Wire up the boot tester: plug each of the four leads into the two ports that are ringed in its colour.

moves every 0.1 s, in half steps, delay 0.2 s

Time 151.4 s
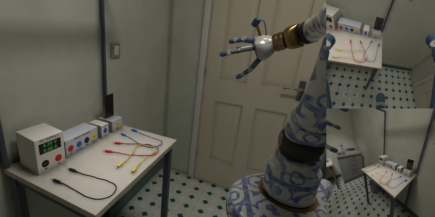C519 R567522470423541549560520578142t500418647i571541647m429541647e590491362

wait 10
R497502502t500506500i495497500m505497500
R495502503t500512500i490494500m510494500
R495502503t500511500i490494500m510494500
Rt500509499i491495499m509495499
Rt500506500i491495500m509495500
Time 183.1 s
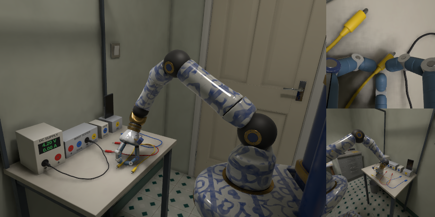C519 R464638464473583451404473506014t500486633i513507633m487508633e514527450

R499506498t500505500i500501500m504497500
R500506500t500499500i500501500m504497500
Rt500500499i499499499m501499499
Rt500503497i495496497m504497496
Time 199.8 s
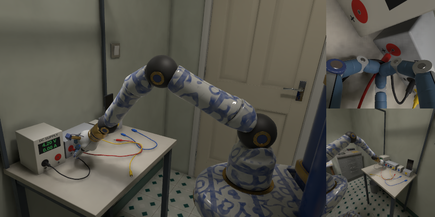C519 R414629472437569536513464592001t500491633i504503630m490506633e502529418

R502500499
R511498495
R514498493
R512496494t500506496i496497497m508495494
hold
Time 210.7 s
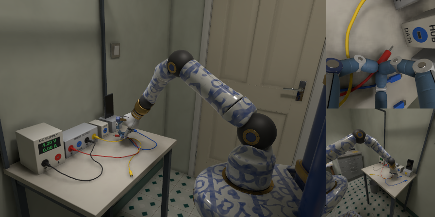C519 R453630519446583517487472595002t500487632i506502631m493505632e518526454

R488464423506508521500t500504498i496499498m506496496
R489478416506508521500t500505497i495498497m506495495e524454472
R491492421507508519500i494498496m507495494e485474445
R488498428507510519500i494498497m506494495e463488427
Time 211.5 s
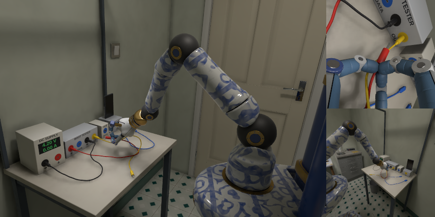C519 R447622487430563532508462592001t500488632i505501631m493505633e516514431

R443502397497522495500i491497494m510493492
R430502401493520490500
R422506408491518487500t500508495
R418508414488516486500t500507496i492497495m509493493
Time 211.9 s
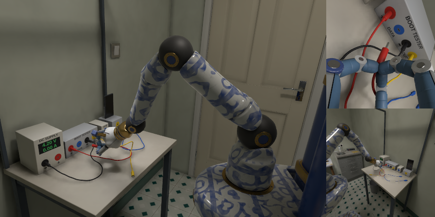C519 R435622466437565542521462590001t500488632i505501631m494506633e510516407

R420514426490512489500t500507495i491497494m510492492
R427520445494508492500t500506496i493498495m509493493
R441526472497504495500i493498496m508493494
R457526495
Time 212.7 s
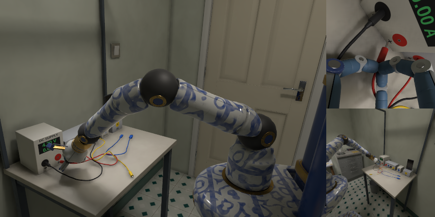C519 R412629450448574543526466590001t500488633i505501632m494506633e501534390

hold
R500500500
hold
hold
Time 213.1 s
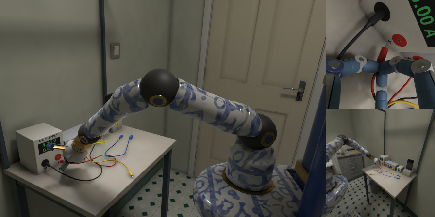C519 R412629450448573543526466590001t500488633i505501632m494506633e501534390

hold
hold
hold
hold
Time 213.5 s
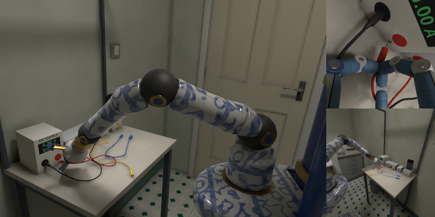C519 R412629450448573543526466590001t500488633i505501632m494506633e501534390

hold
R496500502501512502500
R493498504502526504500
R491498500503530505500e494558445
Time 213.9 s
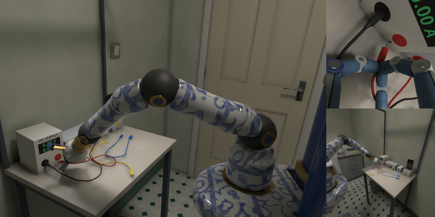C519 R412629451449573545529466589001t500488633i505501632m494506633e501536388

R492498502503530505500t500507495i492497494m509493492
R491500505504526503500t500506496i493498495m508493493
R491500505504520503500
R494502505502512504500
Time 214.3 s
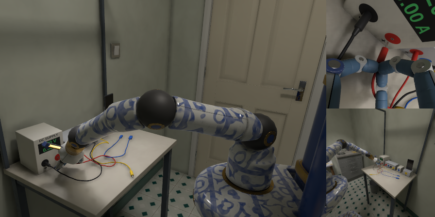C519 R410629452458571557549465580001t500488633i505501632m494506633e500548379

R497504508
R496504506
R496502505
R495498503
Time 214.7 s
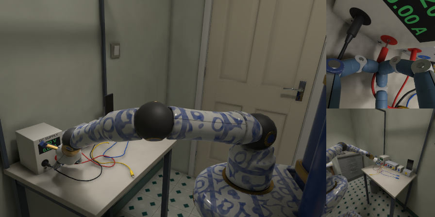C519 R409629453460570559554466577001t500488633i505501632m494506633e499552378

Rt500507495i492497494m509493492
Rt500508495i491497494m511492491
hold
hold
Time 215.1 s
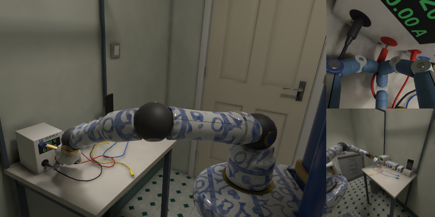C519 R409629453460570559554465577001t500489633i505501631m494506633e499552378

hold
R502500499i491497493
R505500497
R505500497
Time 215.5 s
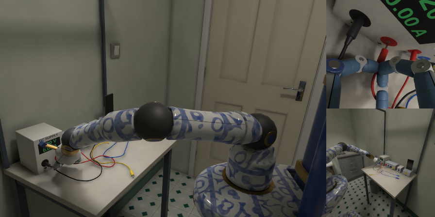C519 R409629453460570559554465577000t500489633i505501631m495507633e499552378

hold
hold
R502500499
R505498497
R506498495
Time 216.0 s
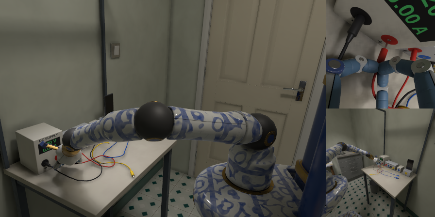C519 R410629453460570559554465577000t500489633i505501631m495507633e499552377

R508496494
hold
hold
hold
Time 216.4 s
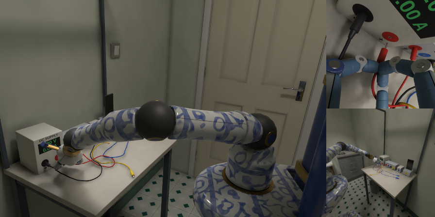C519 R411629451459570559553465577000t500489633i505501631m495507633e500551376

R495498503503500501500
R490498507505498504500
R488502508
R494504510
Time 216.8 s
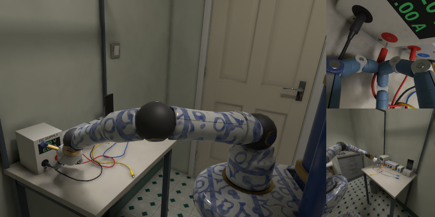C519 R410628452458568560553465577000t500489633i505501631m495507633e500552376

R496502506501500502500
R496500505
R491498505
R492498506
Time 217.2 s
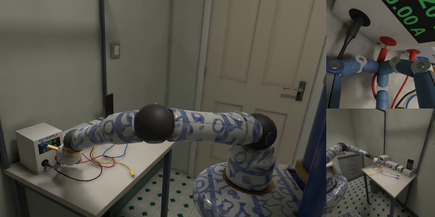C519 R409629453457567560554465577000t500489633i505501631m495507633e499553377

R496498505
Ri490497493
hold
R500500500
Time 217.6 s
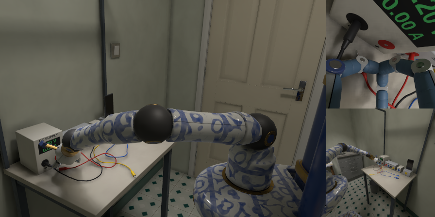C519 R408629454457567561554465577000t500490632i505500631m496506633e499554378

Rm509492492
hold
R512486496500498500500t500504497i493499495m506493494
R526470494500494500500t500498499i502503498m497498497
R532464497496478497500t500492501i510508501m489503500
R532472506495460494500t500491501i511508501m488504500
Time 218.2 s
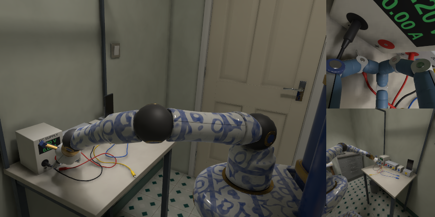C519 R409627453456567560553465577000t500490632i505500631m495505633e500549376

R528480515496448493500i509506502
R523486515495440491500
R516488514495436491500m499501501
R510486515494434492500
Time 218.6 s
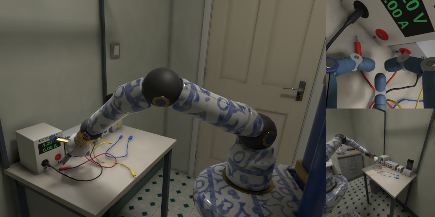C519 R416623454444571543525465590021t500481633i516508632m484508632e505524399

R510488515494432488500t500501500i499501500
R507488519495432487500
R505492518497438486500
R502500517499444485500
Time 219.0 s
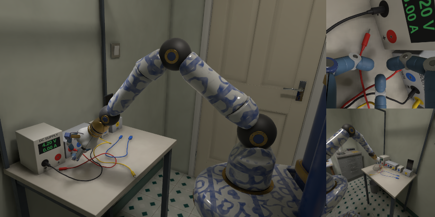C519 R418622456438577512478468592022t500481633i516509632m484509633e516517440

R494514510499460489500
R487530500497478495500
R487528493
R494514496
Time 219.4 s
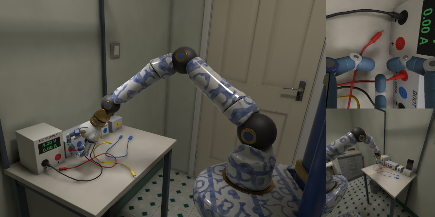C519 R418623457444583491445471578021t500482632i516510632m484509633e520528459

hold
hold
R487512488
R476524479
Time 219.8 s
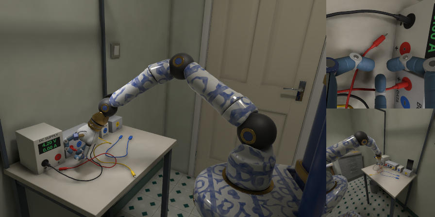C519 R417626456445583490443472577021t500482632i516510632m484509633e519530459

R470536472500502500500
R476540474
R484538481
R492530493
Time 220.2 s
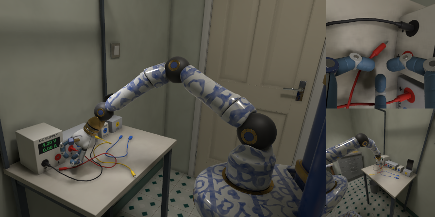C519 R412632452445583490444472578021t500482632i516510632m484509633e513536455

R496522497
R500512500
R500506500
R500502500500502500500
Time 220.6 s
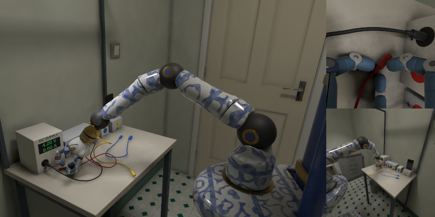C519 R410638450445583490444472578021t500482632i516510632m484509633e511539454

hold
R500502500500500500500
Rt500503500i498498500m502498500
Rt500505500i496497500m504497500
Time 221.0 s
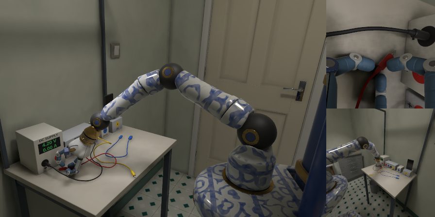C519 R410638450445583490444472578021t500482632i516510632m485509633e510539454

R497502499m504497500
Rt500504500i496498500m504497500
R499502498t500504500i496498500m504497500
R500502500t500504500i496498500m504497500
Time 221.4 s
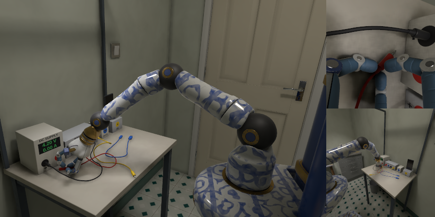C519 R410639450445583491444472578011t500487632i512507632m489507633e510539454

R500502500t500504500i501500500m504497500
Rt500501499i498499499m503498498
Rt500503497i496497497m505497495
Rt500502497
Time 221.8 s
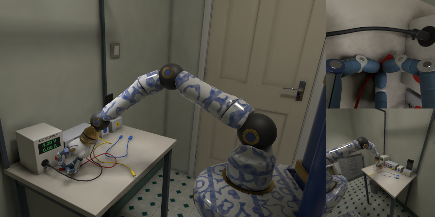C519 R410639450445583490444472578007t500490633i511506632m491506634e510539454

Ri496498498
Ri498499500
R500496500t500503498i499500501m504496496
R500482500500502500500t500504497i499500501m505496495
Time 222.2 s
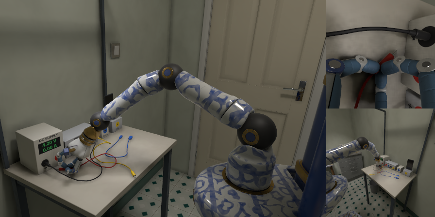C519 R410639450445583490444472578004t500489632i508504630m491506633e510539454

R501470497499506503500
R507466492499520507500t500505497i495497497m507495495
R512470489499534512500t500505497i495497497m507495495
R514478488500546513500
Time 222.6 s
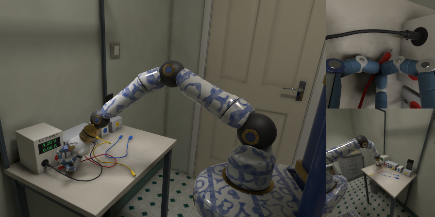C519 R410634449442581494451471582003t500490632i507504630m492506632e511533450

R513484491502556513500t500506497i495498498m508494494
R512484492503560510500t500507496i495497497m509493493
R509482491504560507500i494497496
R505486493505554504500t500507495m510493492
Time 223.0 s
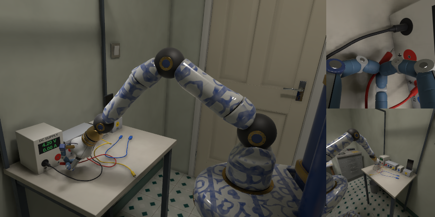C519 R413630448437576517487468594001t500490632i506503630m492506633e506523422

R498490496505544504500
R487502502504530503500
R482514509503518501500
R486514507t500506496i495497497m508493493
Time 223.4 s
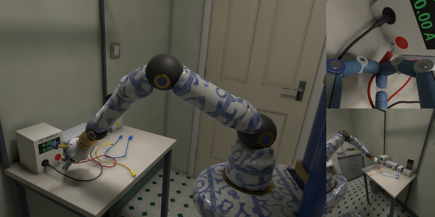C519 R413628449443573537518467593001t500490632i506503630m492506633e503528396

Rt500505497i496498498m507494494
hold
hold
hold
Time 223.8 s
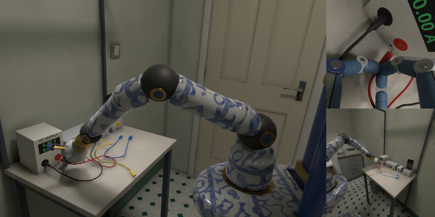C519 R411629449445573540521466592001t500490632i506503630m492506633e501532394

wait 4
R496498506500508500500
R491496509500514500500
R488498506499512498500
R488500508499508498500
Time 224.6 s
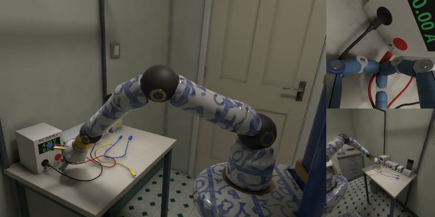C519 R411629451446573542525466591001t500490632i506503630m492506633e500534391

R491502509500504500500
R495504507
R496502506
R496500505
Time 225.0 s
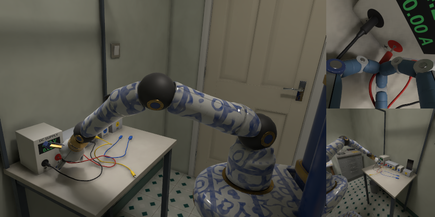C519 R409629452449574544529466590001t500490632i506503630m492506633e499537391

R496498505
R495498503
R495498503
Rm508494494
